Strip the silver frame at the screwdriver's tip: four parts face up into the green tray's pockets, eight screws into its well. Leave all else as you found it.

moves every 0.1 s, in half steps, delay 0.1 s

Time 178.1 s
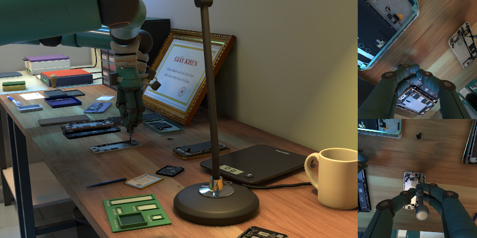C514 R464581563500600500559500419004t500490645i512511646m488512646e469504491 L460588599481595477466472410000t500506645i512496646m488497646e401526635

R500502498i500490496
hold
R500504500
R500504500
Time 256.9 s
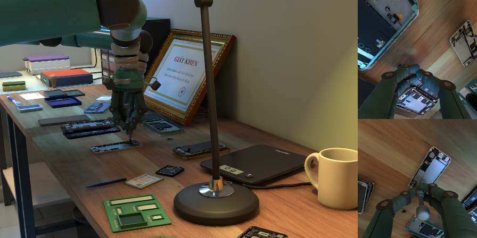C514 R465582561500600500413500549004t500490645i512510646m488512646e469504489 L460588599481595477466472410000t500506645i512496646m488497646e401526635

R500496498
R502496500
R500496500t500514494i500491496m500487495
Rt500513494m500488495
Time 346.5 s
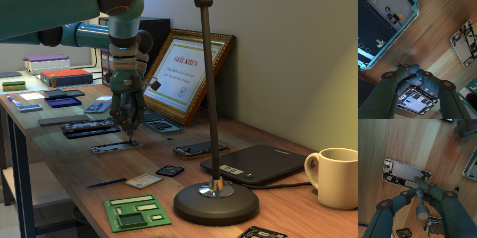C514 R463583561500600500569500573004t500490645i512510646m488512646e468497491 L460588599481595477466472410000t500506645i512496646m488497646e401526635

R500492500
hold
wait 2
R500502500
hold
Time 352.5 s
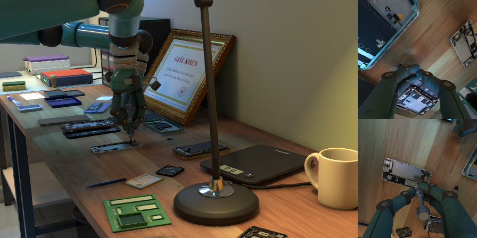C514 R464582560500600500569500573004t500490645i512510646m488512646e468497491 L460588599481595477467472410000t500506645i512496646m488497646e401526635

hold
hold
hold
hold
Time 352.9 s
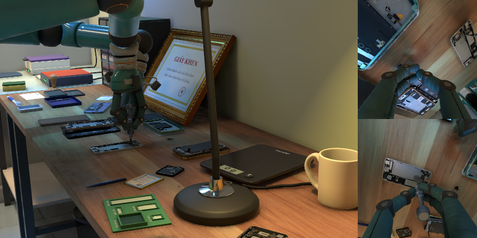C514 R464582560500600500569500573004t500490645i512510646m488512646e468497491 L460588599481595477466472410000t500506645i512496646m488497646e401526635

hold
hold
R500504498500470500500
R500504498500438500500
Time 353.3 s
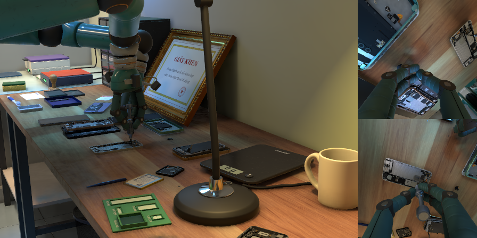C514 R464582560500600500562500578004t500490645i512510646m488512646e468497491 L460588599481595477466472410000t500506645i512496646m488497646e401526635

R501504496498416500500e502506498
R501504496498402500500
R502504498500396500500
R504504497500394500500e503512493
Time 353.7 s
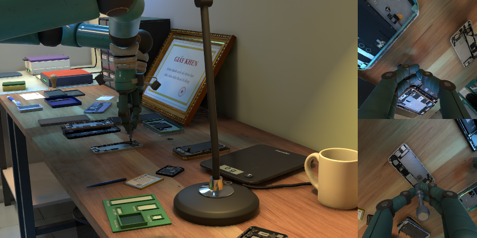C514 R464582560500600500500500600004t500490645i512510646m488512646e468499489 L460588599481595477466472410000t500506645i512496646m488497646e401526635

R504504497498394500500
R502504498498396500500e502508498
R502504500500396500500
R502504500500402500500e502508498
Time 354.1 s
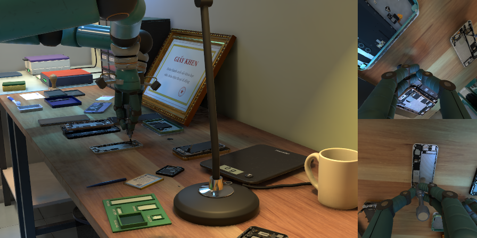C514 R464582560500600500438500579004t500490645i512510646m488512646e469500489 L460588599481595477466472410000t500506645i512496646m488497646e401526635

R502504498498438500500
R500504498498476498500
R500504500
hold
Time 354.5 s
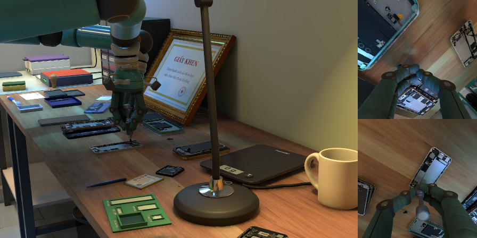C514 R465582560501600500413500550004t500490645i512510646m488512646e469501489 L460588599481595477466472410000t500506645i512496646m488497646e401526635

hold
hold
hold
hold
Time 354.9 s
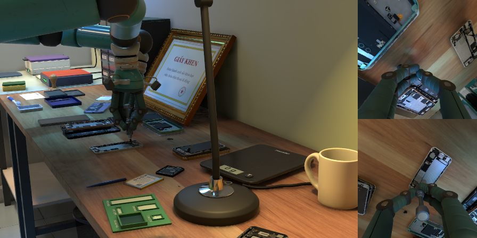C514 R465582560501600500413501550004t500490645i512510646m488512646e469501489 L460588599481595477466472410000t500506645i512496646m488497646e401526635

hold
hold
hold
hold
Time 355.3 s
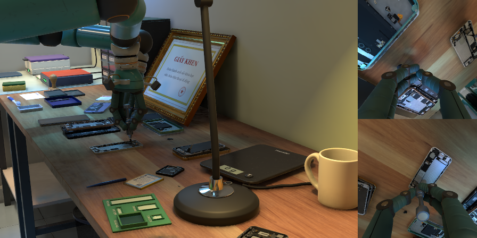C514 R465582560501600500413501550004t500490645i512510646m488512646e469501489 L460588599481595477466472410000t500506645i512496646m488497646e401526635

hold
hold
R500504500500470500500
R502504500500438500500
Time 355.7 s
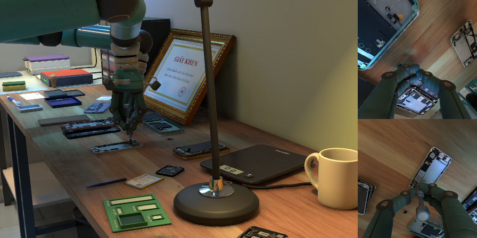C514 R465582560501600500410500543004t500490645i512510646m488512646e469501489 L460588599481595477466472410000t500506645i512496646m488497646e401526635

R502504500498416500500e500502502
R502504502498404500500
R500504502498396500500
R500506502498394500500e501508504
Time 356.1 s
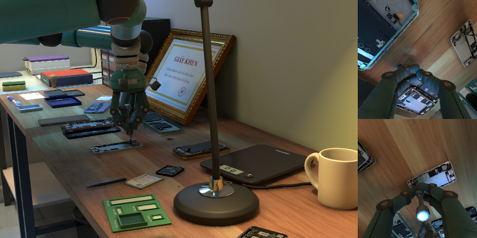C514 R465582560500600500403500477004t500490645i512510646m488512645e469503488 L460588599481595477467472410000t500506645i512496646m488497646e401526635

R500506502498396500500
R500506502500396500500
R500506502500396500500e501508504
R500506502498402500500
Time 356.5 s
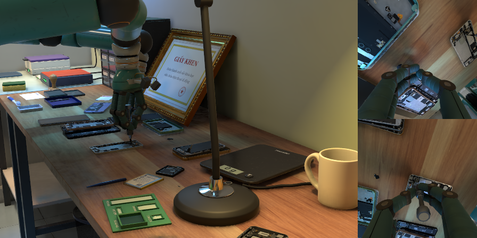C514 R465582561500600500438500422004t500490645i512510646m488512645e469504489 L460588599481595477466472410000t500506645i512496646m488497646e401526635

R498506502498436500500
hold
hold
hold
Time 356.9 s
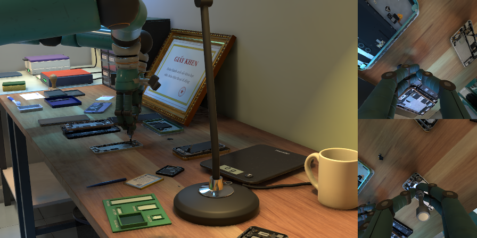C514 R465582561500600500471500404004t500490645i512510646m488512645e469504489 L460588599481595477466472410000t500506645i512496646m488497646e401526635

hold
R500504498500500500500
hold
hold
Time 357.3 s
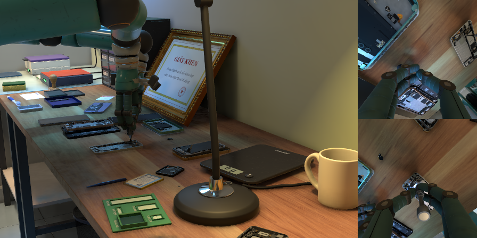C514 R465582561500600500471500404004t500490645i512510646m488512646e469504489 L460588599481595477466472410000t500506645i512496646m488497646e401526635

hold
hold
hold
hold
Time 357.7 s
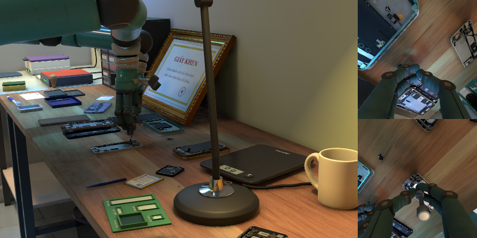C514 R465582561500600500471500404004t500490645i512510646m488512646e469504489 L460588599481595477466472410000t500506645i512496646m488497646e401526635

hold
R500502500
R500498500
hold
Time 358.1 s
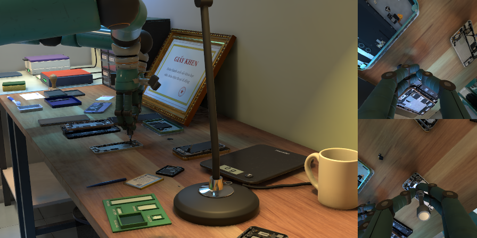C514 R465582561500600500471500404004t500490645i512510646m488512646e469504489 L460588599481595477467472410000t500506645i512496646m488497646e401526635

Rt500517492i500490496m500484493
R500500500t500513494i500493497m500486494
R500502500
R500504500
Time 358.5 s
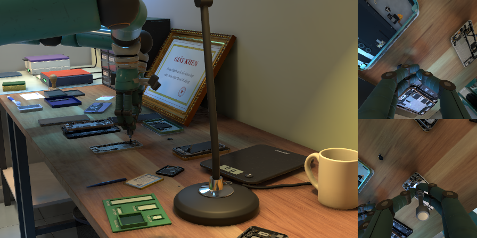C514 R465582561500600500471500404004t500490645i512510646m488512646e469504489 L460588599481595477466472410000t500506645i512496646m488497646e401526635

hold
R500504500t500514493i500492497
Rt500516492i500490496m500484493
Rt500518490i500489495m500483492
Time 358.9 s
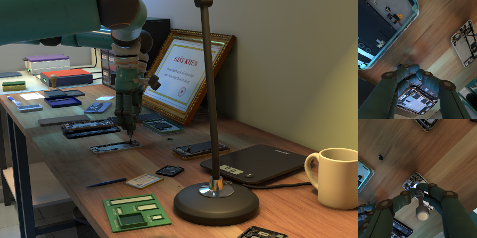C514 R465582561500600500471500404004t500490645i512510646m488512646e469504489 L460588599481595477466472410000t500506645i512496646m488497646e401526635

R500504498t500519490i500488495m500482492
hold
hold
hold
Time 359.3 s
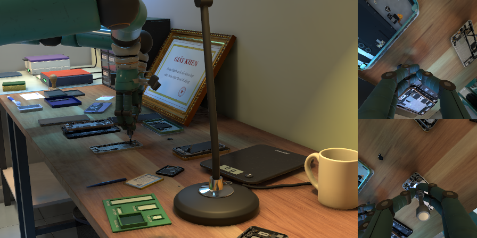C514 R465582561500600500471500404004t500490645i512510646m488512645e469504489 L460588599481595477467472410000t500506645i512496646m488497646e401526635

hold
hold
hold
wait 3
R500500500
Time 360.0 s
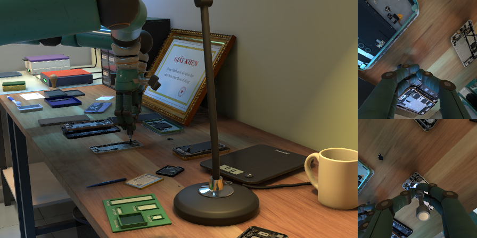C514 R465582561500600500471500404004t500490645i512510646m488512645e469504489 L460588599481595477466472410000t500506645i512496646m488497646e401526635

R500496500
R500496500
R500496500t500514494i500492497m500486494
R502498500t500513494i500493497
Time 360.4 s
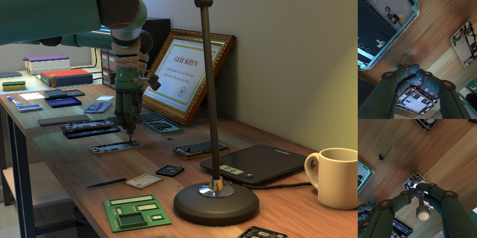C514 R465582561500600500471500404004t500490645i512510646m488512646e469504489 L460588599481595477466472410000t500506645i512496646m488497646e401526635

hold
R502502500
R500504500
R500504500
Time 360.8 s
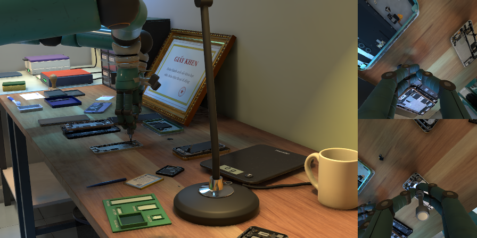C514 R465582561500600500471500404004t500490645i512510646m488512646e469504489 L460588599481595477466472410000t500506645i512496646m488497646e401526635

R500504500
R500504500
hold
R500506498t500516493i500491497m500485494
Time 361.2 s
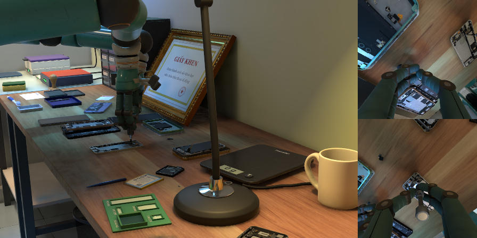C514 R465582561500600500471500404004t500490645i512510646m488512646e469504489 L460588599481595477466472410000t500506645i512496646m488497646e400526635

Rt500518491i500490496m500483493
Rt500519490i500488495m500482492
hold
R500504500
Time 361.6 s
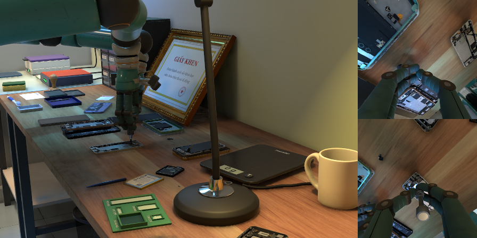C514 R465582561500600500471500404004t500490645i512510646m488512645e469504489 L460588599481595477467472410000t500506645i512496646m488497646e401526635

hold
hold
hold
hold
hold
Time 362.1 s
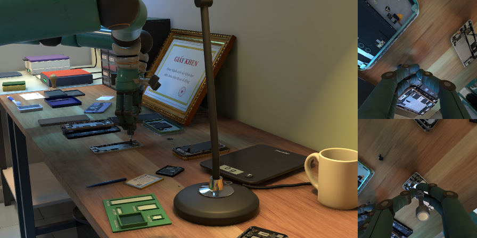C514 R465582561500600500471500404004t500490645i512510646m488512646e469504489 L460588599481595477466472410000t500506645i512496646m488497646e401526635

hold
hold
hold
R500502498
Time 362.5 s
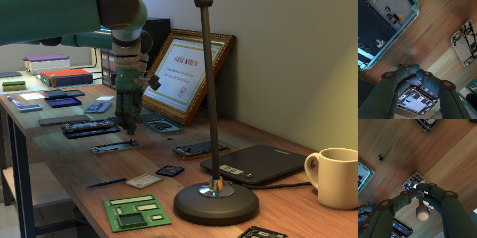C514 R465582561500600500471500404004t500490645i512510646m488512646e469504489 L460588599481595477466472410000t500506645i512496646m488497646e401526635

R500498498
R500498500
Rt500514493i500492497m500486494
R498500500t500513494i500493498
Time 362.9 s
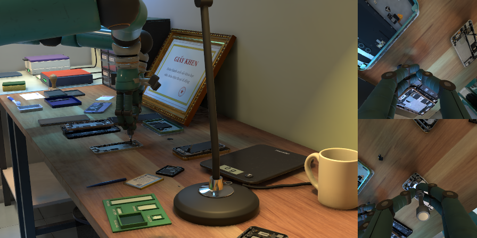C514 R465582561500600500471500404004t500490645i512510646m488512646e469504489 L460588599481595477467472410000t500506645i512496646m488497646e401526635

R500502500
R500504500
R500504500
hold
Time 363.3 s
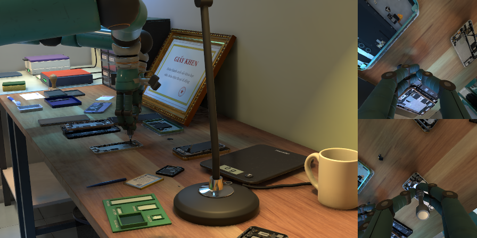C514 R465582561500600500471500404004t500490645i512510646m488512646e469505489 L460588599481595477466472410000t500506645i512496646m488497646e401526635

Rt500516492i500491496m500485493
Rt500518491i500489495m500483492
Rt500519490i500488495m500482492
hold
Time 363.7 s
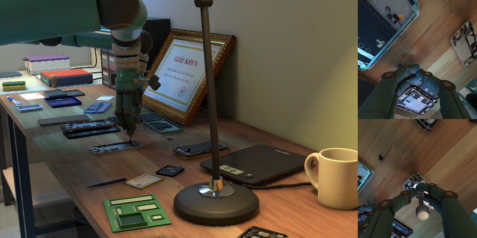C514 R465582561500600500471500404004t500490645i512510646m488512645e469505489 L460588599481595477467472410000t500506645i512496646m488497646e401526635

hold
hold
hold
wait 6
R500502500
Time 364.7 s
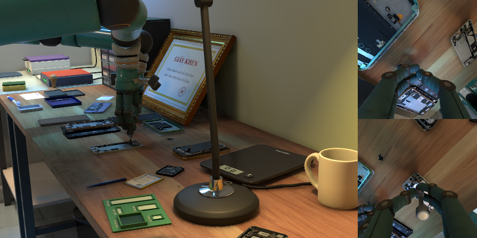C514 R465582561500600500471500404004t500490645i512510646m488512645e469505489 L460588599481595477466472410000t500506645i512496646m488497646e401526635

R500500500
R500498500
R500496500t500517492i500490496m500484493
R500492500t500513494i500493498m500487495
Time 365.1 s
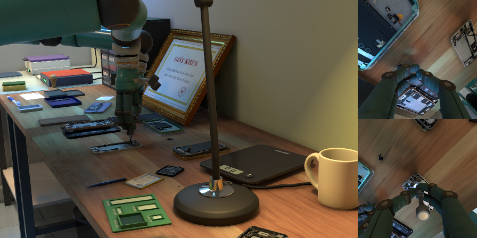C514 R465582561500600500471500404004t500490645i512510646m488512645e469504489 L460588599481595477466472410000t500506645i512496646m488497646e401526635

R500488500i500493497
R500488500500506500500
R500492498500542500500m500486494e498486500
R502498498500580500500e498486500
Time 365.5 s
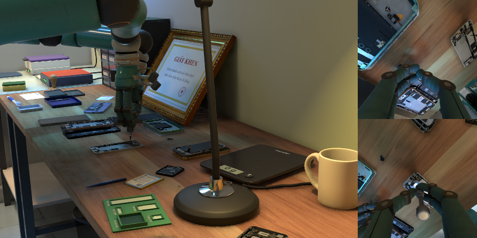C514 R465580560500600500459500409004t500490645i512510646m488512646e469503489 L460588599481595477467472410000t500506645i512496646m488497646e401526635

R502500498502598500500t500515493i500492497m500485494
R499500496500602500500t500517492i500490496m500484493
R499500496500604500500t500518490i500488495m500482492e499492496
R500500498500604500500t500519490
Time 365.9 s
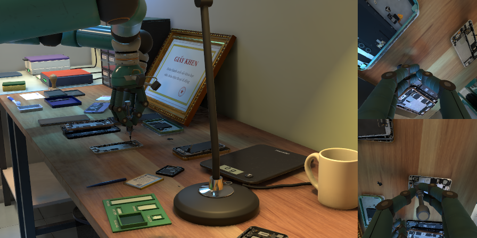C514 R465580560500600500408500460004t500490645i512510646m488512646e469501488 L460588599481595477466472410000t500506645i512496646m488497646e401526635

R498500498502602500500
R498498498502602500500e498490500
R498500498500604500500
R498500498500604500500e498488500
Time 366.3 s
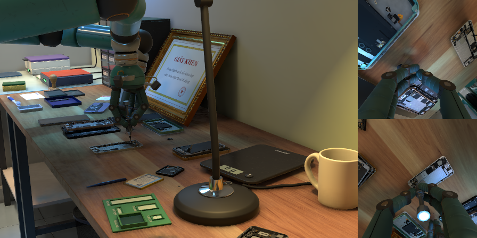C514 R465580559500600500406500534004t500490645i512510646m488512646e468500488 L460588599481595477466472410000t500506645i512496646m488497646e401526635

R496502499500602502500
R496498501502602500500
R498496502502604500500e496484503
R498500500500604500500
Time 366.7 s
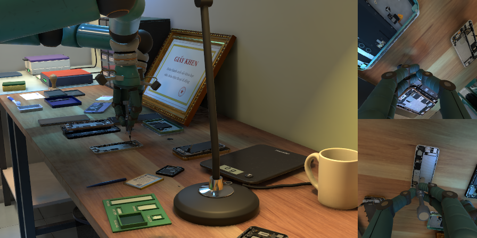C514 R464580559500600500455500590004t500490645i512510646m488512646e468498489 L460588599481595477467472410000t500506645i512496646m488497646e401526636

R498500502500602500500
R496504501500596502500
R498500502502560500500e498492502
R500500500500522500500
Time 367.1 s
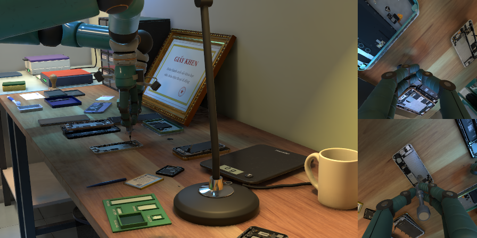C514 R464580560500600500515500599004t500490645i512510646m488512646e468497489 L460588599481595477466472410000t500506645i512496646m488497646e401526635

R500498500500504500500t500516492i500490496m500483493
R500500500t500513494i500492497m500486494
hold
hold
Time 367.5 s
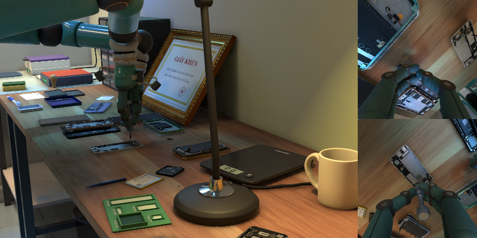C514 R464580560500600500519500598004t500490645i512510646m488512646e468496490 L460588599481595477466472410000t500506645i512496646m488497646e401526635

hold
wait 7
R500500500500544500500
R498500502500586500500
R499498504500604500500t500514493e497488509
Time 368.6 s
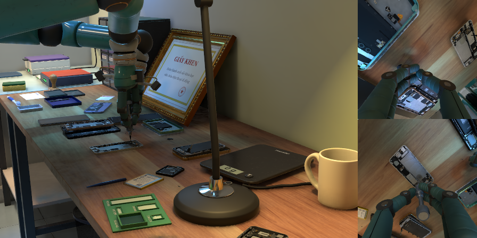C514 R464580560500600500539500592004t500490645i512510646m488512646e467496490 L460588599481595477467472410000t500506645i512496646m488497646e401526635

R501498504502606500500t500516492i500490496m500484493
R501498504502606500500t500518491i500488495m500482492e493484507
R500502502500606500500t500519490
R503500504500606500500
